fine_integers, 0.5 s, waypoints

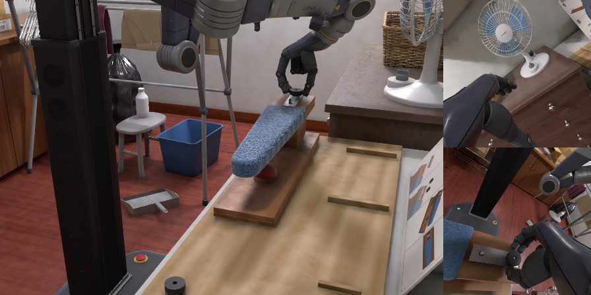R 462 38 145, 0 0 -100, -95 30 0, 32, tips 15 23 124, 24 70 125, 6 71 126, -10 40 66, -22 39 59. L 323 357 243, 34 0 -94, -94 0 -34, 96, tips 15 12 123, 21 -106 124, 4 -106 125, -13 -107 122, -28 -104 102. Base. Camera 705 -1077 477, -33 86 -39, 93 36 -1
46194,3833,14520,18544,-25329,44,3213,1491,2328,12407,2414,7008,12506,635,7074,12572,-975,4041,6582,-2161,3910,5910,32303,35726,24260,-20285,20338,-3514,9600,1504,1199,12308,2110,-10567,12423,401,-10620,12530,-1255,-10690,12154,-2815,-10436,10222,0,0,0

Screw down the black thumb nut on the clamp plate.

46192,3785,14437,18405,-25412,76,2190,1495,2625,12412,2415,6431,12509,636,6250,12483,-977,4046,6573,-2112,3908,5852,32323,35787,24239,-20276,20333,-3518,9600,1501,1198,12309,2112,-10567,12423,401,-10620,12530,-1257,-10690,12154,-2816,-10436,10223,4,1,3
